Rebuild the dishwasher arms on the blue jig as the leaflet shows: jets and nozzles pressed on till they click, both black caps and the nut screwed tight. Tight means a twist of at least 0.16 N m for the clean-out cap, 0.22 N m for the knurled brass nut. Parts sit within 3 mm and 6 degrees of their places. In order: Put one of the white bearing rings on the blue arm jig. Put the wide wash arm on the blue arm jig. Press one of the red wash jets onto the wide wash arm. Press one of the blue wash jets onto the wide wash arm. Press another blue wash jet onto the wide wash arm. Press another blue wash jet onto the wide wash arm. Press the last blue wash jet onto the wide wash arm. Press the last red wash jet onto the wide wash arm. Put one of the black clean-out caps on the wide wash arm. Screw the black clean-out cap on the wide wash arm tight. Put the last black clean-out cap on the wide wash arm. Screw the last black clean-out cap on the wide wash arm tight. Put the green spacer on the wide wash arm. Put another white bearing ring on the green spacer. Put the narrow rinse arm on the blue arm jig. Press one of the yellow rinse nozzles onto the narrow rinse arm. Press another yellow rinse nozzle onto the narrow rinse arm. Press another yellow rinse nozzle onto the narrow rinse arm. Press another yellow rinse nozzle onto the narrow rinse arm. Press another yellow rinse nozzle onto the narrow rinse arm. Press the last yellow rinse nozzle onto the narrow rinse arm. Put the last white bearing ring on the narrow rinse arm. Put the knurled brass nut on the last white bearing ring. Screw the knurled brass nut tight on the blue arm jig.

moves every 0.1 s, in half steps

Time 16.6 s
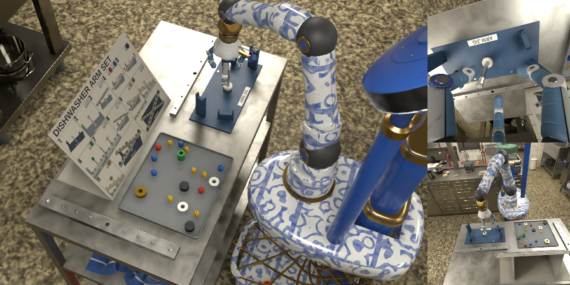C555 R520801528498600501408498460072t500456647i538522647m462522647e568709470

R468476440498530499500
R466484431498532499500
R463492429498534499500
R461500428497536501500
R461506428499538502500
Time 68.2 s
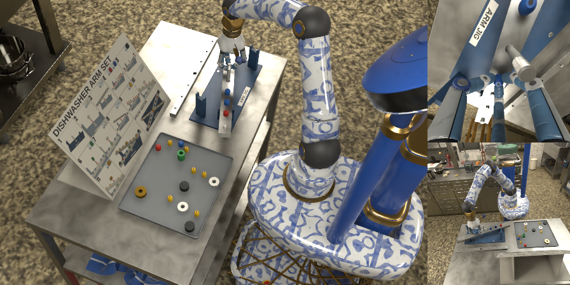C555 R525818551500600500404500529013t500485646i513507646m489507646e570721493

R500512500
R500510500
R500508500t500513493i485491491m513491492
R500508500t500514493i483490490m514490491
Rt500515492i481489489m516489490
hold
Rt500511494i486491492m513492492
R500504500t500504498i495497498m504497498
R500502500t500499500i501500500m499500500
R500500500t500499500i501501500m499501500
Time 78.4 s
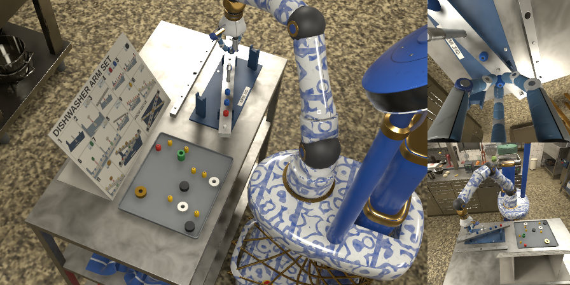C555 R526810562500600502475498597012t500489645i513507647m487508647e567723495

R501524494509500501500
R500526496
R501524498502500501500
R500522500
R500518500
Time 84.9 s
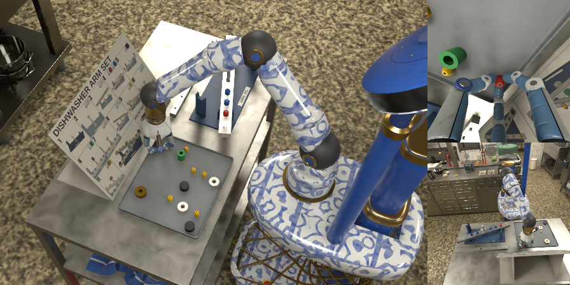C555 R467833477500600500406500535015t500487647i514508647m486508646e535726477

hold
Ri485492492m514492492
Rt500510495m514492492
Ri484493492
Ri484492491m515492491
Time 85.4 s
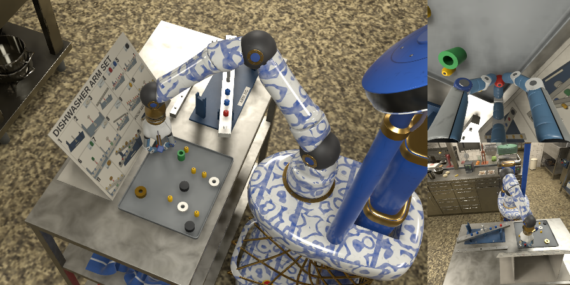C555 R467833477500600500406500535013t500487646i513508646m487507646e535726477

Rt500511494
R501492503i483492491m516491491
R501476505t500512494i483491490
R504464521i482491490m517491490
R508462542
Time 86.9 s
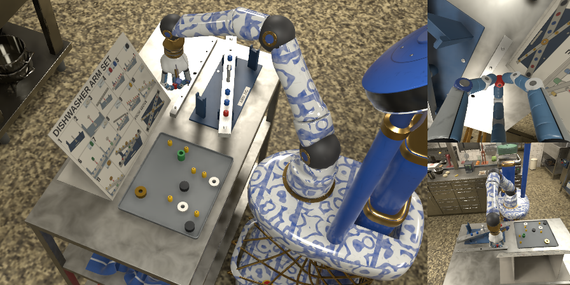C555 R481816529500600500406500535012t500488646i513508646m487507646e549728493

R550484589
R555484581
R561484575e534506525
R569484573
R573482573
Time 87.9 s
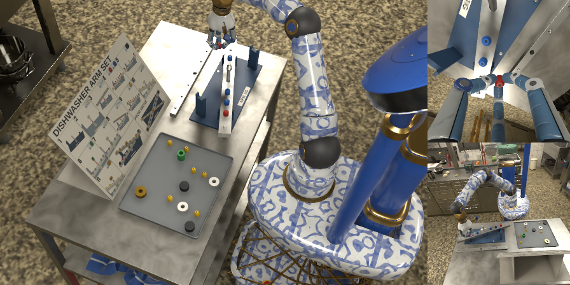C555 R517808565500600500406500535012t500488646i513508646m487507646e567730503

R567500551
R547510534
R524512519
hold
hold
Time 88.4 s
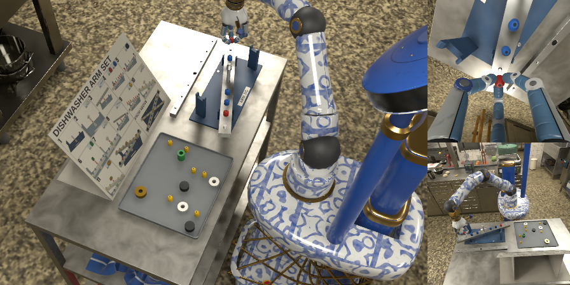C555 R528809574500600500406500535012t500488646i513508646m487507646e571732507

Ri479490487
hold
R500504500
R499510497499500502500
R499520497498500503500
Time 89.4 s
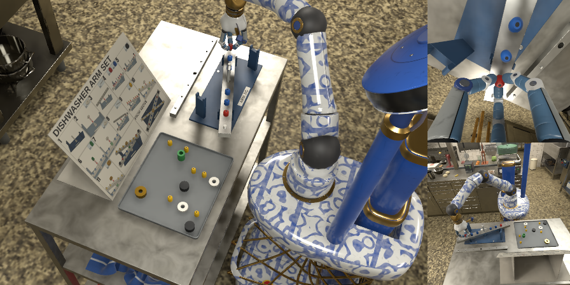C555 R528817573499600499406499535012t500488646i513508646m487507646e572734508

R500514500
R502512501
R500514500
R500510500
R500510500
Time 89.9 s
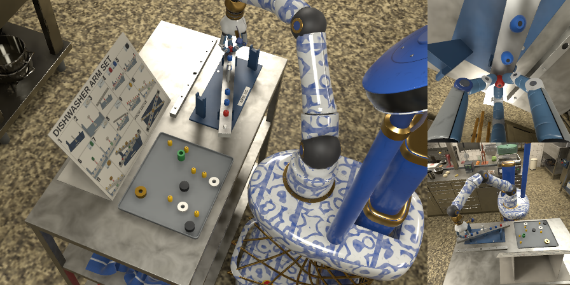C555 R528819573498600500406499535012t500488646i513508646m487506646e572735509

Rm521491488
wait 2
R500506500t500507497i490494495m511495495
R500504500t500499500i499500500m500499500
R500502500i501500500m499500500
R500496500i499500500m501500500
R500476500i500500499m500500499
R499452497t500499499i500501499m499501499
R497434494500498500500t500492500i506503499m494504499
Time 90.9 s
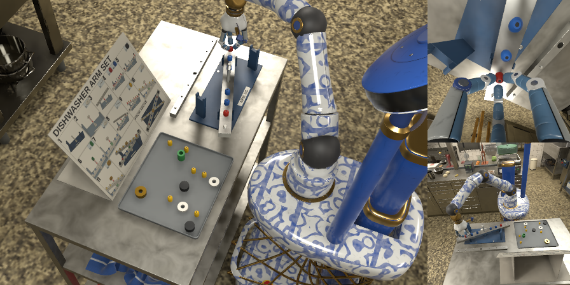C555 R528815573498600499406499535015t500486646i514509646m486507646e572733508

R495430488500496500500t500487501i510505501m490506501
R490436478500494500500t500489501
R486442469500494500500
R480452458500494500500m498502500
R478464450500494500500t500499500
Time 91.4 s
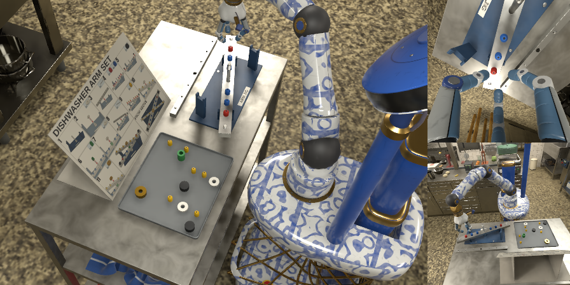C555 R525799566498600500405498530038t500473646i523514647m476513647e572726501

R473474443500494500500
R471482434498494499500
R467490425498492499500e502474464
R462498418498492499500
R459506409500490500500
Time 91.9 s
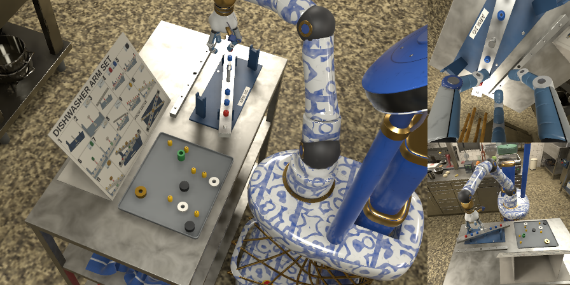C555 R516795548499600500403499524039t500473646i524514647m476514647e572718490

R453512398500488500500
R455514395498488499500
R458516394497488501500
R460516393497488501500
R462514390498488499500
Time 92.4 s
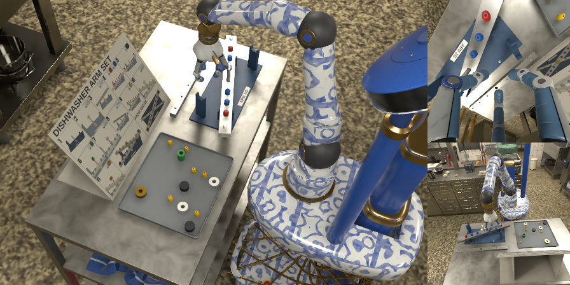C555 R505799521499600500401499513039t500472646i524514647m476514647e569712478

R466514392500488500500
R469514391500488500500e494488466
R472514389498486499500
R476516391497486501500
R479516390497488501500
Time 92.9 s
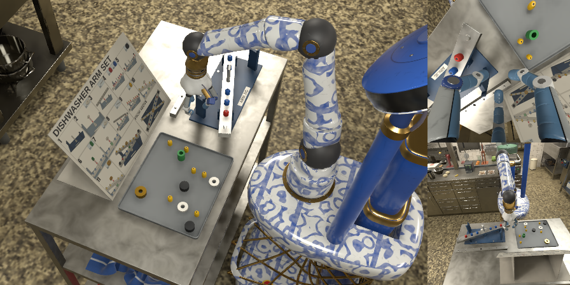C555 R497802494500600500400500503039t500472646i524514647m476514647e567708468

R481514389500488500500
R482516388500488500500
R483518386498488499500
R485522391498490499500
R486528397497490501500
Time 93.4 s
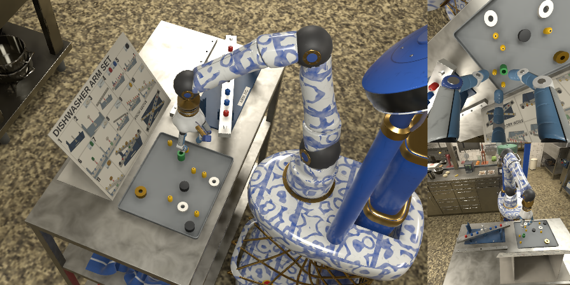C555 R492807465500600501400500492039t500472646i524514647m476514647e563707461

R488532410497492501500e468510507
R489538424498492499500
R492544442500494500500
R494548459499496502500
R498548476499496502500
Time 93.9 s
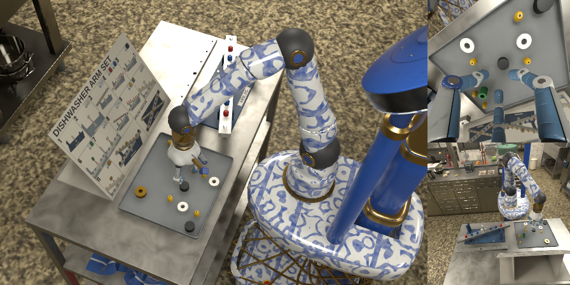C555 R489819443500600501401500485039t500472646i524514647m476514647e553711463

R499544490
R499526497
hold
hold
hold
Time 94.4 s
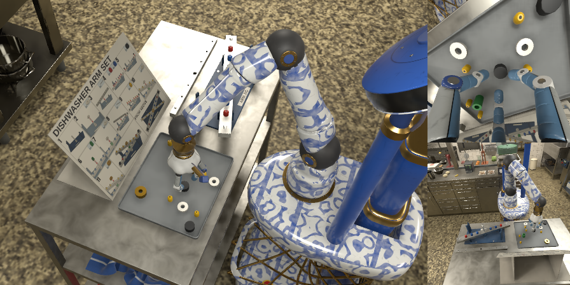C555 R488825442500600501401500484039t500472646i524514647m476514647e549713464

R499512497
R499524495
R498530496
R499528497t500502500i497498500m502499500
R500524500t500505500i496497500m504498500
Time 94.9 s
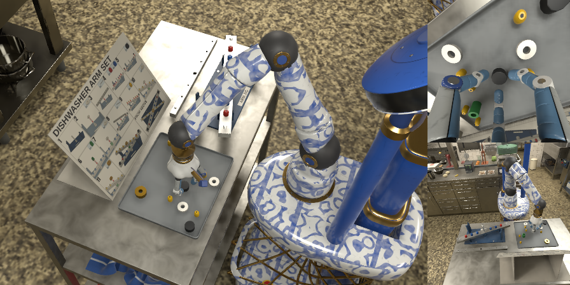C555 R488830441500600501401500484038t500473646i523514647m476514647e545715465

R500520500i495497500
Rt500505500i495497500m504497500
Rt500505500i495498500m504497500
Rt500505500i495497500m504497500
R500500500t500503499i495497498m505497498
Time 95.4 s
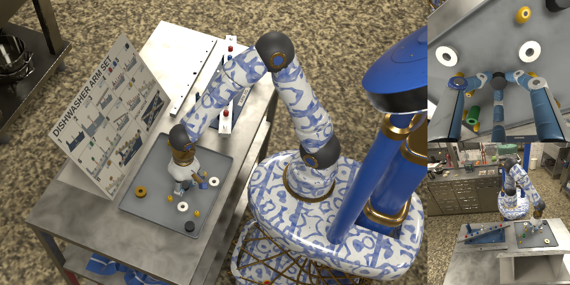C555 R488833441500600501401500484027t500479647i518511648m481511647e543716465

Rt500511494i485491491m515491491
Rt500519490i476486484m524486485
Rt500521488i474485482m526486483
Rt500520489i475486483m525486484
R500496500
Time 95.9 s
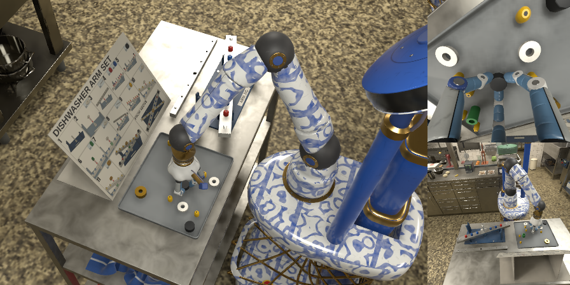C555 R488833441500600501401500484023t500481645i516509646m483510646e543716465

R500474500500498500500
R499450502500496500500t500519491i476485484
R500432507500492500500
R500428516498490499500e545480498
R500430528498488499500e543482502
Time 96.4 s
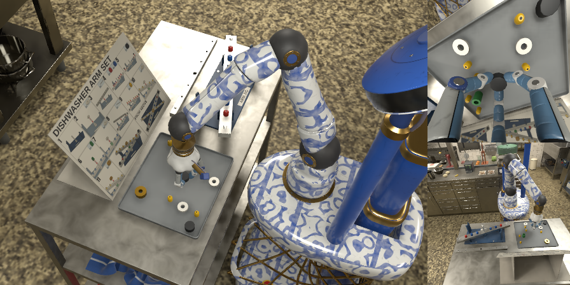C555 R488820443499600500402499479023t500481646i516509646m483510645e552712464

R498438538500486500500
R498448547501486498500
R498458555501486498500
R498466566500484500500
R498474575500484500500
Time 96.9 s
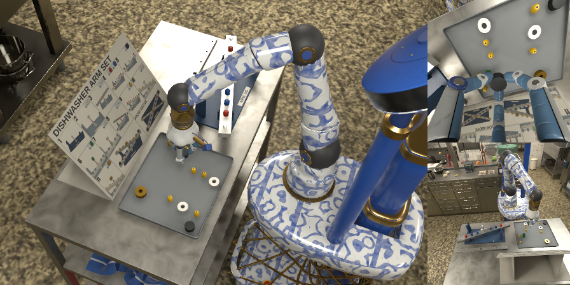C555 R488807456499600500406499466023t500481646i516509646m483510645e561709464

R498480587500482500500
R498488594501478498500
R498494603501476498500t500520490m523485485
R495498611502474501500e503522558
R498500615502472501500
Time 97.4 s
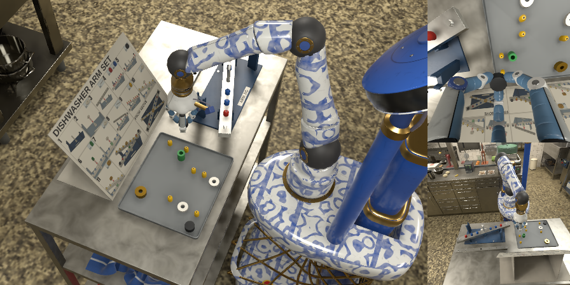C555 R487804482500600500415500448023t500481646i516509646m483510645e562712475

R501498614502472501500
R505498614502472501500
R511500613502472501500
R518500612503472499500
R523500611503472499500
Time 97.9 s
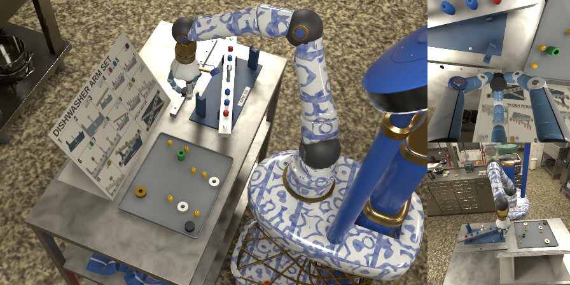C555 R490804512500600500431500427023t500481646i516509646m483510645e564719489

R529500609500470500500
R535500606500470500500e522532550
R542500603502472501500e525530545
R547500602502474501500e525530540
R553498600503474499500
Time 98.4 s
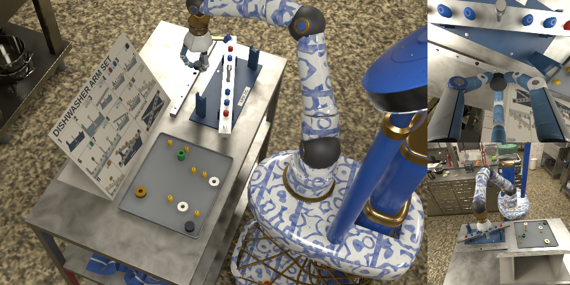C555 R500804540500600499453499412023t500481646i516509646m483510645e569727501

R557498601503472499500
R559500597502474501500
R559500597502474501500
R559500597503476499500
R559502597503478499500
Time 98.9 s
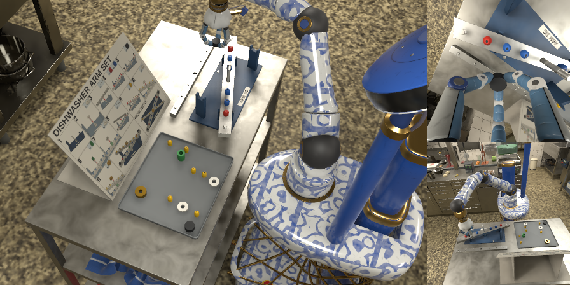C555 R514803564499600500473499404022t500481646i516509646m483510645e574736510

R559506597503478499500
R555508592503480499500
R540514570501486498500
R526518543501492498500
R511512520
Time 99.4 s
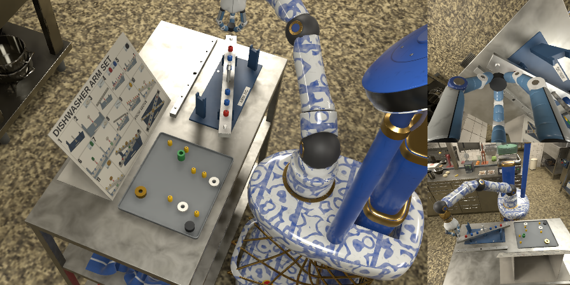C555 R528806586500600499490499401022t500481646i516509646m483510645e571749518

R503504506
R498500499502500501500
R498500499
hold
R500500500i477484484
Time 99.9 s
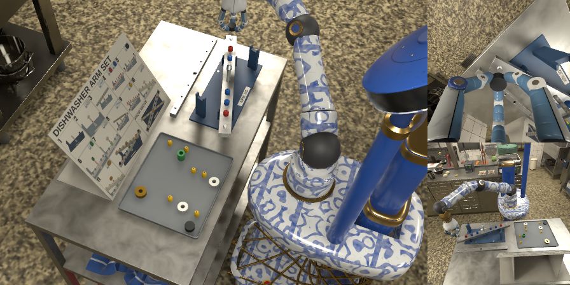C555 R529807587500600500490500400022t500481646i516509646m483510645e572749518

R499508497
R500516496e511504504
R500524496
R501528498
R500530500
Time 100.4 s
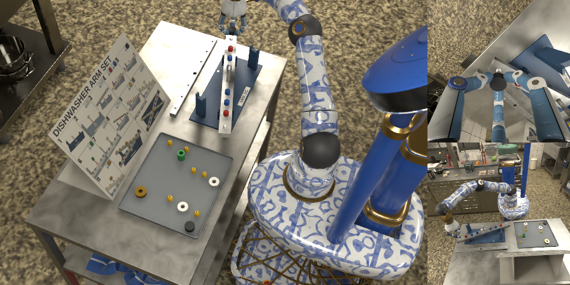C555 R529812586500600500490500400022t500481646i516509646m483510645e574750519

R500528500
R500522500
R501514498
R500512500
R500512500
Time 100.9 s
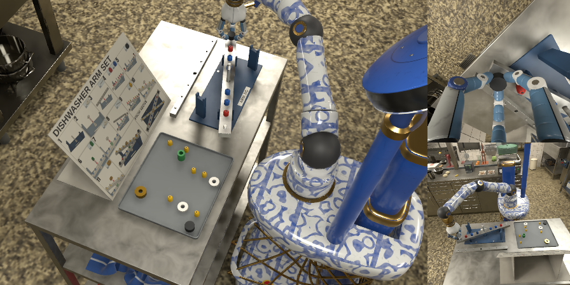C555 R529817586500600500490500400022t500481646i516509646m483510645e575752520

R500508500
hold
hold
R500500500500544500500
R500500500500588500500
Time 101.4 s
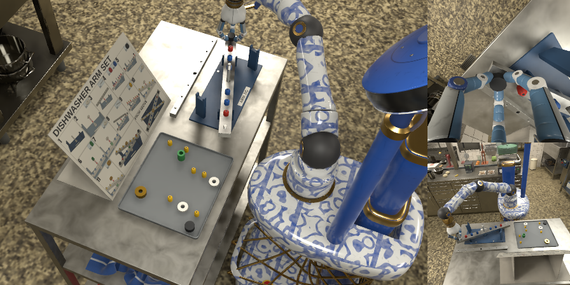C555 R529818586500600500479500402022t500481646i516509646m483510645e575751520

R500500500500608500500
R498500499500608500500t500520489m522485486e492494498
R497500501500610500500
R497500501500610500500
R500500500500608500500
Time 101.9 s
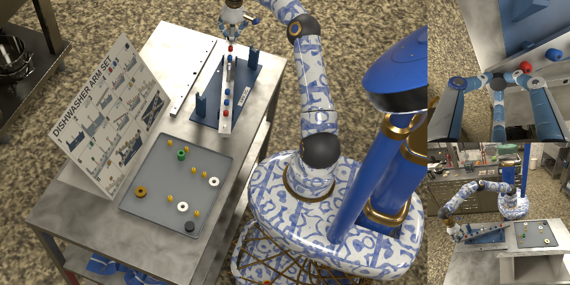C555 R528818586500600500407500464022t500480646i516508646m484510645e572749518

R500500500500610500500
R500500500500608500500
R499500502500608500500
R499500502500610500500i476486484m521484486e489498498
R499500502500610500500
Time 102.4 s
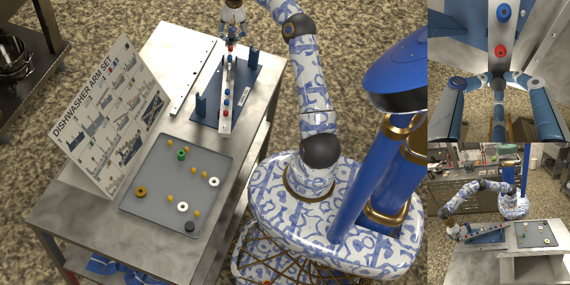C555 R528818586500600500414500551022t500480646i516508646m484510645e569747516

R499500502500610500500
R502500501500610500500
R502500501500608500500
R502500501500608500500
R499500502500610500500
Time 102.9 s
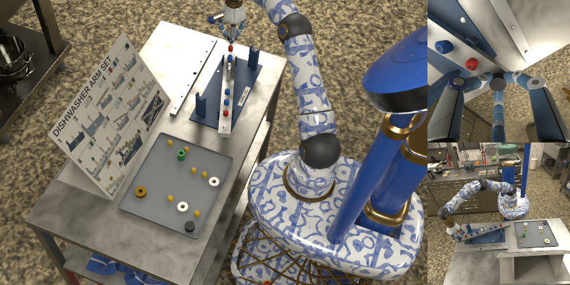C555 R528818587500600500506500600022t500480646i516508646m483509645e565745515

R499500502500610500500e490500497
R502500501500610500500
R503500502500608500500
R502500501500608500500
R500500500500608500500
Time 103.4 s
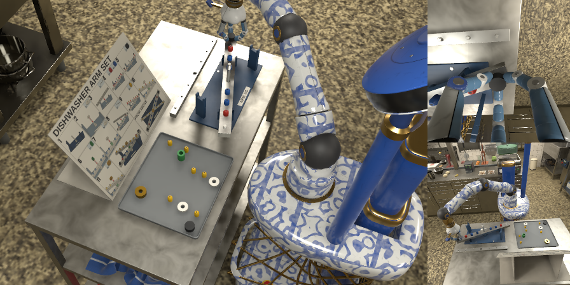C555 R528819587500600500587500549022t500480646i516508645m483509645e561745513

R503500499500610500500
R503500499500610500500t500521489i477486486
R502500501500610500500
R500500500500608500500t500516492i482489490m517488491e490498497
R500500500500610500500t500506497i494496497m506496497
